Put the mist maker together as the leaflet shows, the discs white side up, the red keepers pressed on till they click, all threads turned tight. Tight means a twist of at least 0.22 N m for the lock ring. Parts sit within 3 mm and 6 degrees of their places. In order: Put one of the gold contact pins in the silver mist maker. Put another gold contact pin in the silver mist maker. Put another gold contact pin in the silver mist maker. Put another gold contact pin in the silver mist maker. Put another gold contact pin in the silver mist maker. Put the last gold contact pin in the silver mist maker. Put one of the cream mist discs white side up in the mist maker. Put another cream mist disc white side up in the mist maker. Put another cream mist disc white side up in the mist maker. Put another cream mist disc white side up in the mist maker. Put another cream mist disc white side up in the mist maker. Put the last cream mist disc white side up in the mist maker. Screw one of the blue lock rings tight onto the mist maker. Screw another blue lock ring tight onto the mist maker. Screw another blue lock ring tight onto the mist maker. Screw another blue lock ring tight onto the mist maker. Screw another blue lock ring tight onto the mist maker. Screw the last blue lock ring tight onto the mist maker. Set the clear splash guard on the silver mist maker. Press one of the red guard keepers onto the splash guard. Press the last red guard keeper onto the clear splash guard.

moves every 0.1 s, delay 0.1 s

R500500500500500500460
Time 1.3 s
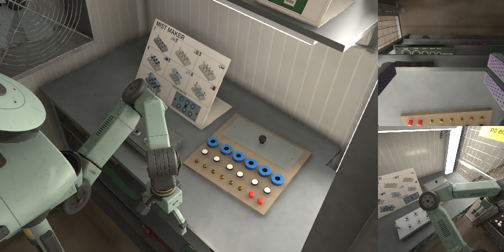C546 R488733389500600500430500571120e466695474

R502500505500500500460
R504500512500500500460
R508500524500500500460
R512500536500500500460
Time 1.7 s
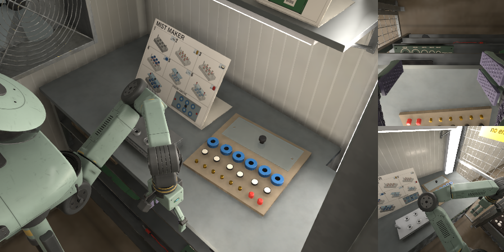C546 R489733392500600500430500571101e465696475

R515500545500499500460e470509526
R516500550500498500460e464502524
R517500552501497500460e463502523
R517500552501497500460e464497517
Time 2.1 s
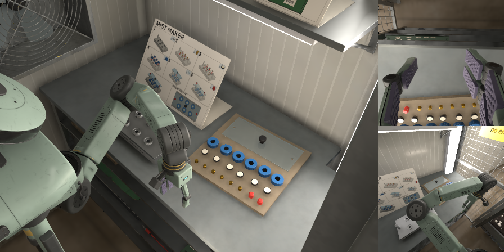C546 R495733411500600499428500570064e454700485

R518500552500496500462e468500514
R518499553500496500500e472502512
R517501553501496500500e473497509
R517500552501496499500e476495506
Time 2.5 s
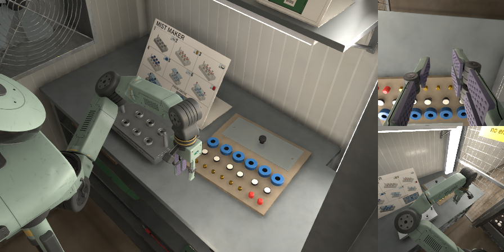C546 R502733433499600499425500566028e441701491

R518500553501496499500
R518500552501496500500
R516504548501497500500e491499502
R514509541e489495501
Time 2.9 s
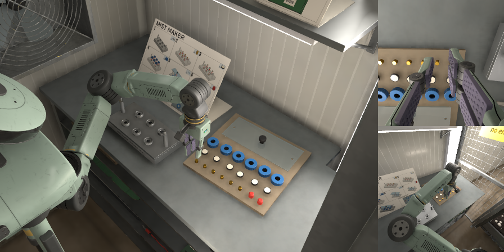C546 R509734454499600500421500562022e434702494

R510513527e492498501
R506516514e496503502
R502513504
R500507500
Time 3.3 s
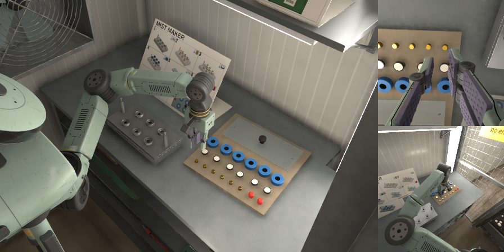C546 R512739464500600500421500561022e430701494

R500502499
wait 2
R500500502
R499501506
R498506507
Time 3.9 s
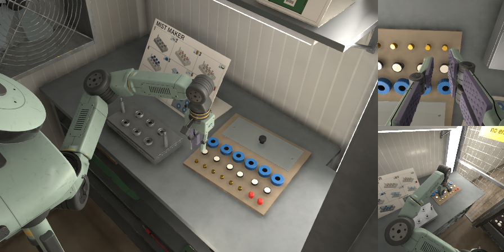C546 R512740464500600500421500561022e430702495

R498513506
R499521504
R500526502500501500500
R500525501
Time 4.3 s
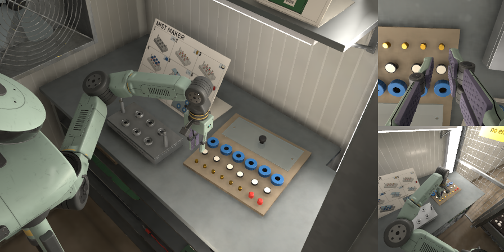C546 R511745467500600500421500561022e428705496

R500520500
R500512500
hold
hold
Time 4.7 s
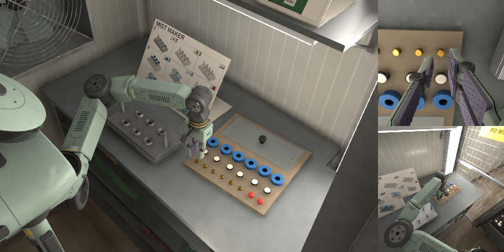C546 R511753467500600500422500562022e428709497

hold
R500502500
R500504500
R500507500
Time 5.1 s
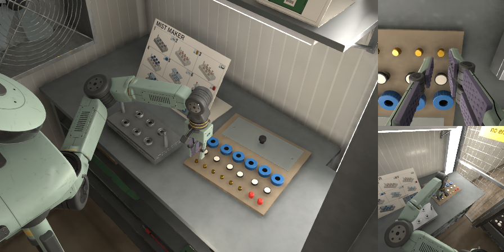C546 R512754467500600500422500562022e428709497

R499508500
R499510500
R500510500
R500509500
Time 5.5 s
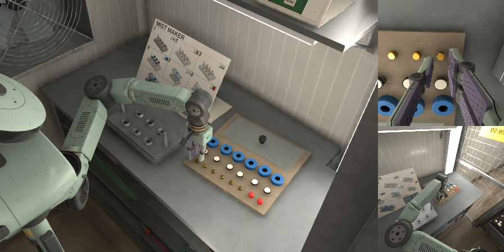C546 R511757467500600500422500562022e428711498

R500507500
R500504500
R500502500
hold
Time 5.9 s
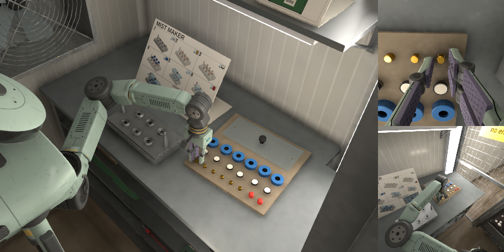C546 R511760467500600500422500562022e428712498

R500500500500500500486
R500500500
hold
hold
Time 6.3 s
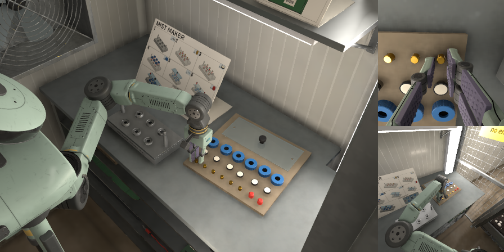C546 R511760467500600500422500562015e428712498

hold
hold
R500500500500500500496
R500500500500500500504
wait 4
R500492500
R499482501
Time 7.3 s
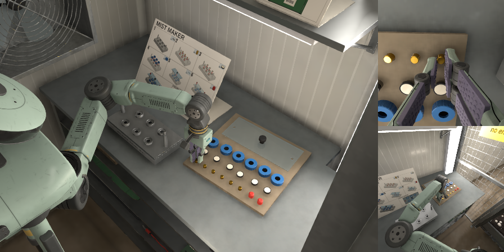C546 R511760467500600500422500562011e428712498

R497469503
R493461507
R487457513
R481461519
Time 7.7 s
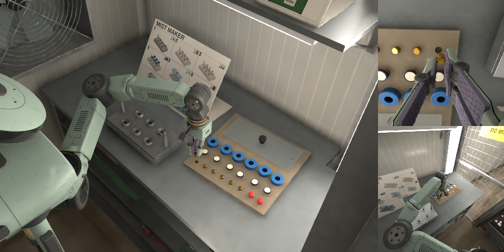C546 R510749468500600500422500562011e426707497

R475465526
R470473530e467484497
R466480534e459482495
R462485538e458490496
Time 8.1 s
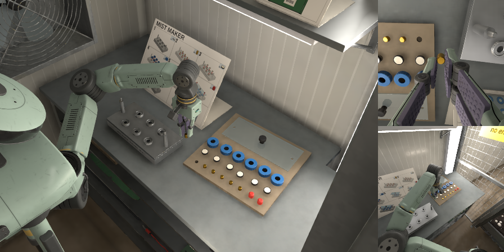C546 R500735478501600500422501562011e416702496

R461491539e461503499
R461496540e463505498
R461499539e461495492
R460500539e463494490
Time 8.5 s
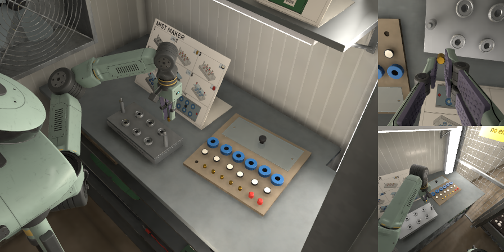C546 R484730494501600500422501562011e399700495

R461503539
R462508539e470510495
R462514539e470503491
R465519535e472501490
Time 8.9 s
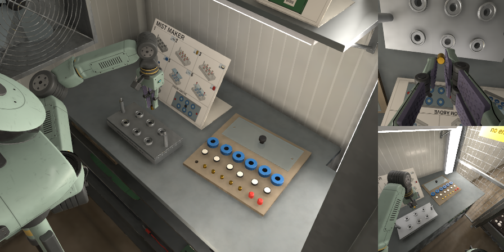C546 R468731510501600500422501562011e385701492

R473527527e478509494
R481532519
R491529510
R496522504
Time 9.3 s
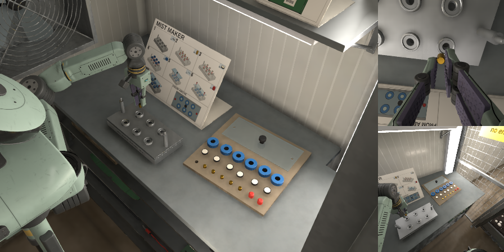C546 R456742521500600500422500562011e375705489

R500512500
hold
R500500500
hold
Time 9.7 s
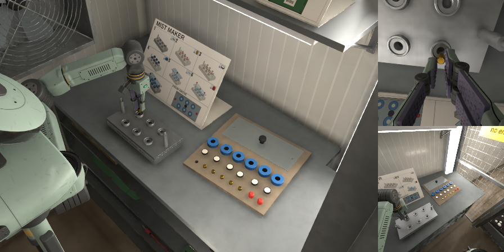C546 R455748522500600500422500562011e374708489

hold
R499501498
R498502496
R497503496
R498505498
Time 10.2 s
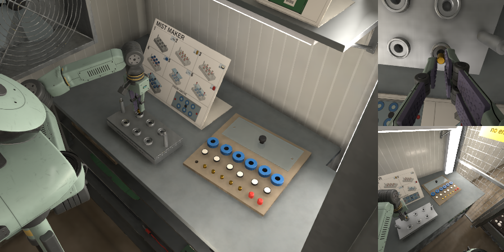C546 R455748521500600500422500562011e373708489

R500506500
R501506500
R500506500
hold
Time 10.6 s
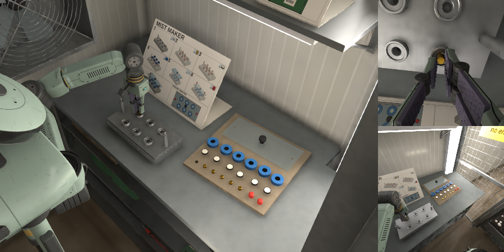C546 R455750521500600500422500562011e372709489

R500501500
hold
hold
R500500500500500500510
R500500500500500500509
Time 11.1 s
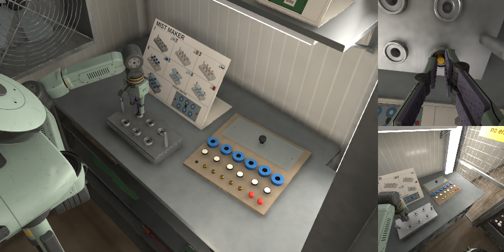C546 R455751521500600500422500562011e372710489

hold
hold
R500499500
R500492500
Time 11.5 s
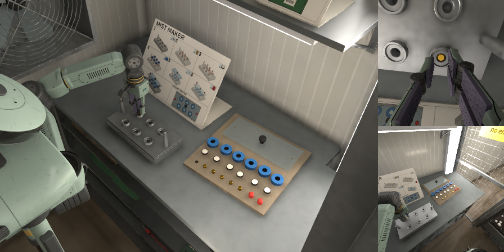C546 R455751521500600500422500562020e372710489

R501483499
R507472493
R514467487
R524467477
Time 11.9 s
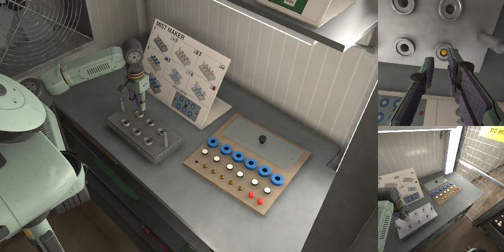C546 R456743519500600500422500562020e374707489

R532473470500500500503
R538481464
R541486462e531481503
R541492461e533482502
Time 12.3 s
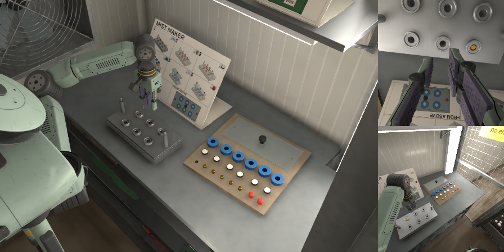C546 R470733507500600500422500562023e383699490

R541496461
R542499459
R543500459
R541503461e542498503
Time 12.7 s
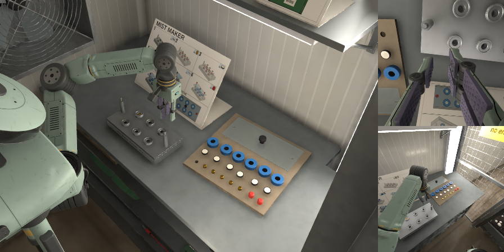C546 R487731490500600500422499562023e398692491

R541506461e545507506
R541511461
R541514462
R538521465
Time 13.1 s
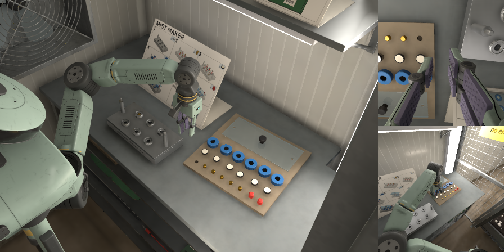C546 R504734474500600500422500562023e416693493

R534528468
R525535476
R518538483
R509534492
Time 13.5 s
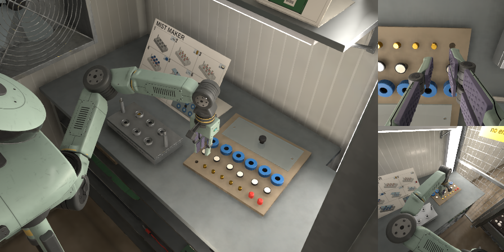C546 R517746463499600500422499562023e432695492

R503526496
R500514500
hold
hold
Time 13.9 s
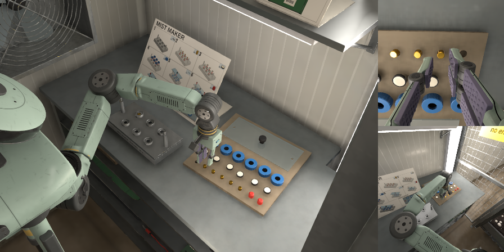C546 R519755461500600500422500562023e434700493

R500500500
hold
R500504500
R500508500
R500510500
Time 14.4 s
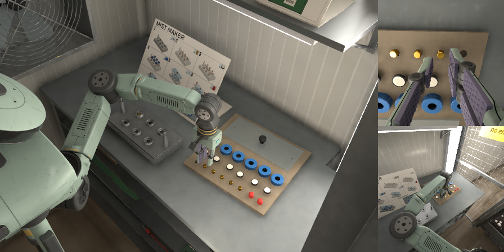C546 R519756461500600500422500562023e434700493

R500509500
R500507500
R500505500
R501503500
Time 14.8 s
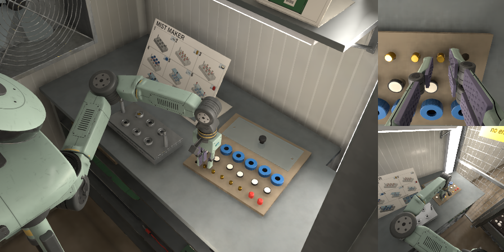C546 R519759461500600500422500562023e434702494

R500502500
R500501500
hold
R500500500500500500485
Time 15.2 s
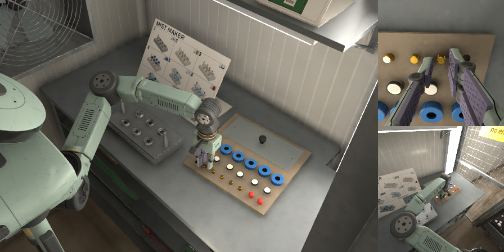C546 R519760461500600500422500562023e434702494

hold
hold
hold
hold
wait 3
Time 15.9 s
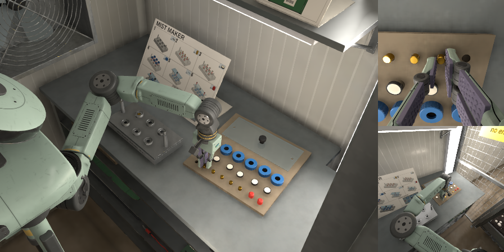C546 R519760461500600500422500562012e434702494

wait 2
R500500500500500500497
R500500500500500500497
R500500500500500500504
hold
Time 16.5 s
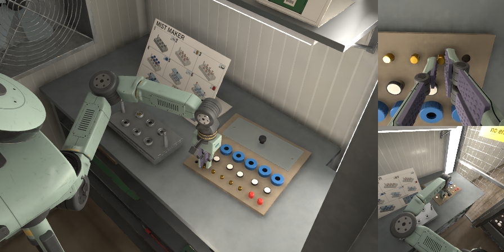C546 R519760461500600500422500562011e434702494

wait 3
R500491500
R499481501
R496468503
R492461505
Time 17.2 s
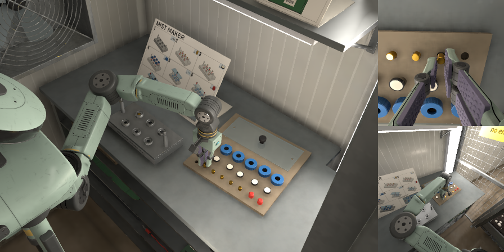C546 R519757461500600500422500562011e434701493

R485457510e483480495
R477459515
R468465520
R463471524
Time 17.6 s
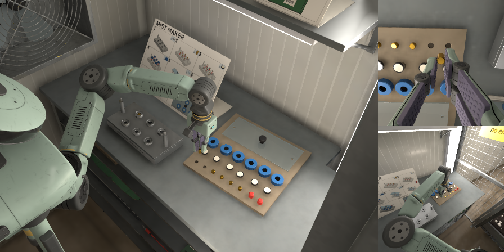C546 R513740465501600500422500562011e427694492

R458478527
R456483529
R454489529
R454493530e455506499
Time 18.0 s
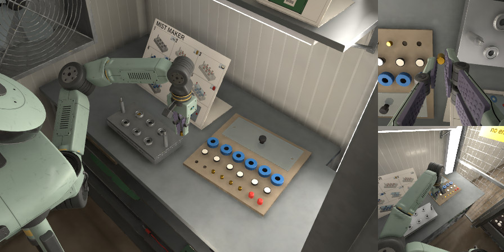C546 R496730476501600500422501562011e410693493

R453497530e454508497
R453499530
R452502531
R453504530e457506489
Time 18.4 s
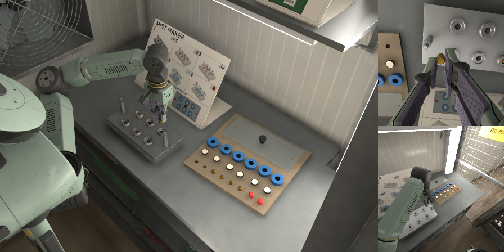C546 R477728488501600500422501562011e391697492

R454507530e456500483
R454510530e460505484
R455517529e461507482
R460522526e466505482
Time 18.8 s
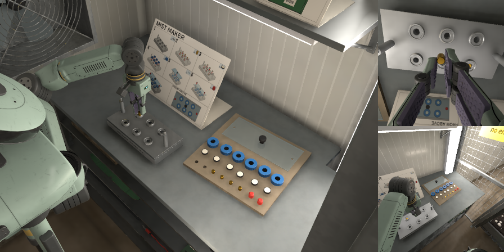C546 R457731500500600500422500562011e373700486

R468529520e472509486
R478533515
R489531508
R496522503
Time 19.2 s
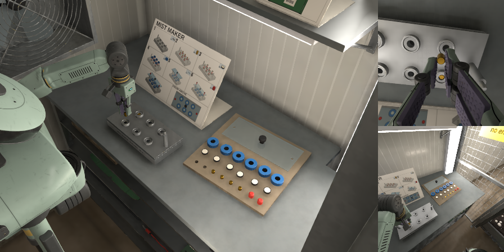C546 R444742508500600500422500562011e361704481

R499511500
R500504500
hold
hold
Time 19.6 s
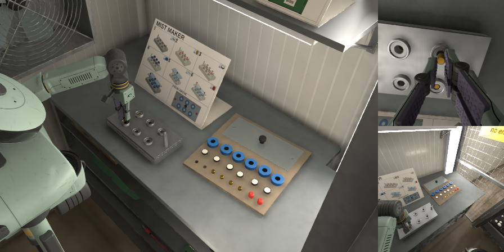C546 R443748509500600500422500562011e359708481

R500501500
R500502500
R500504500
R500505499
R500506499
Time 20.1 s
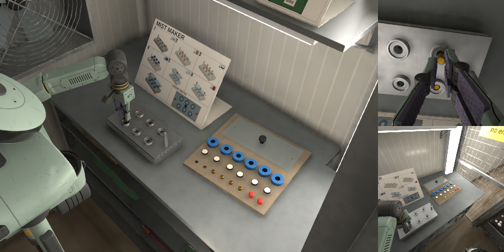C546 R443749509500600500422500562011e359708481

R500506500
R500505500
hold
hold
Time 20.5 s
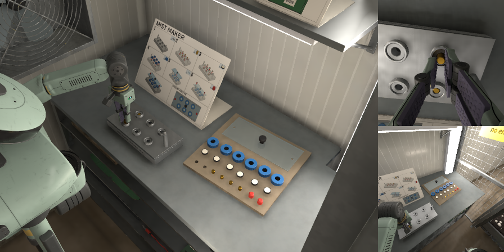C546 R443751509500600500422500562011e359709481

R500500500
hold
R500500500500500500510
R500500500500500500509
hold
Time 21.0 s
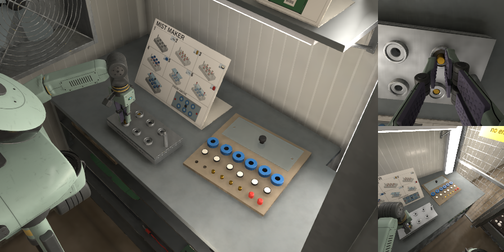C546 R443751509500600500422500562012e359709481

hold
R500498500
R500490500
R503480498
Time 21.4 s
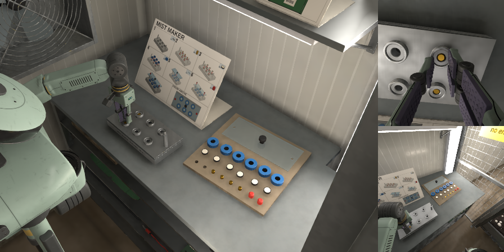C546 R443751509500600500422500562020e359709481

R511469493
R521464486
R534467478e528473507
R544474471500500500503e536472509
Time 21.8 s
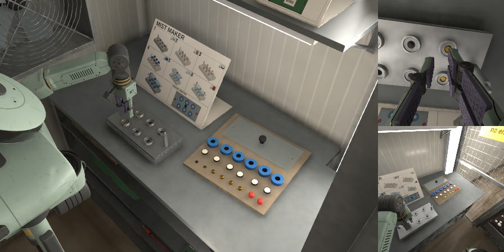C546 R447740506500600500422500562020e363703482

R552482466e542474510
R554489464e547479511
R556495463e550485512
R557498463e556497516
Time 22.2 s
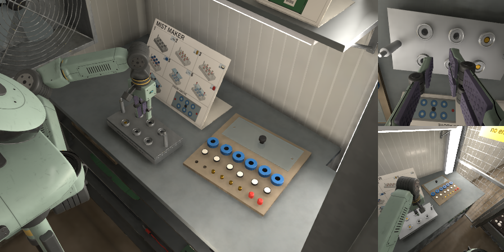C546 R467732493500600501422499562023e380693486

R557500463e558499514
R557502463e561500510
R557504463e563505508
R556508463
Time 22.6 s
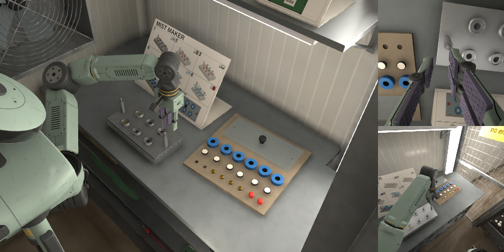C546 R490731478500600500422499562023e404691491

R555513464
R553518465e557506494
R547524470e553519497
R538531476e543524499
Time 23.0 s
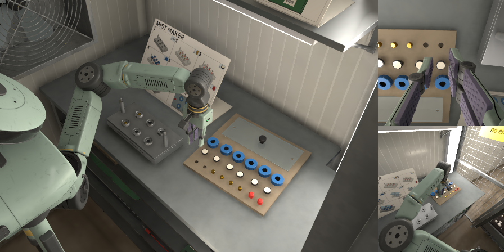C546 R513736463499600500422499562023e429692491

R528537482
R517537489
R509532495
R503523499
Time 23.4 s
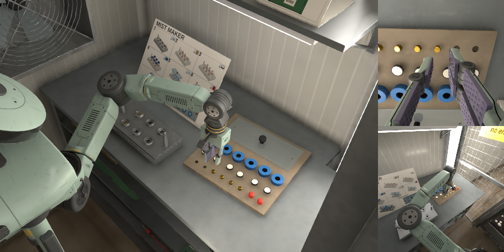C546 R525749455500600500422499562023e443701490

R500510501
R499503501
hold
hold
